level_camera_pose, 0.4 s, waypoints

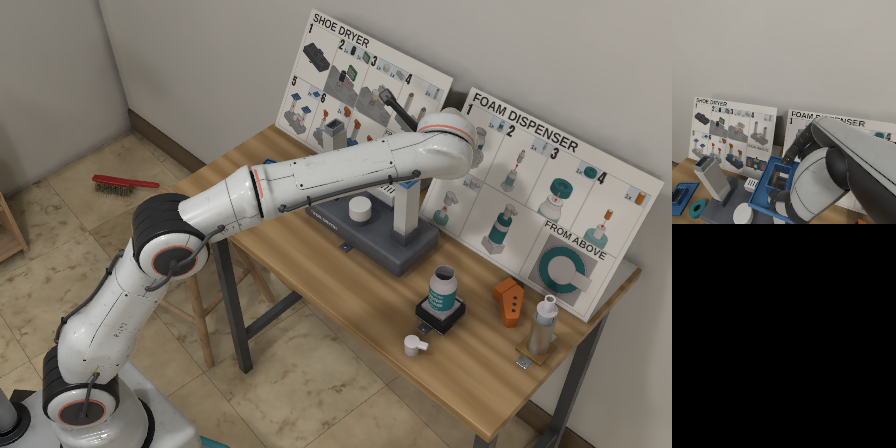R 111 899 1034, -40 82 40, 70 0 71, 24, tips 21 34 176, 21 96 178, 10 64 89, -15 61 79, -31 60 72. Base. Camera 1966, -2 72 69, 100 3 0
R528725509460582540570500571024t500500500i500500500m500500500r500500500l500500500 B500500500

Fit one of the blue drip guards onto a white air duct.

R528727509460582540570500571009t503533490i505468489m500499500l501500500
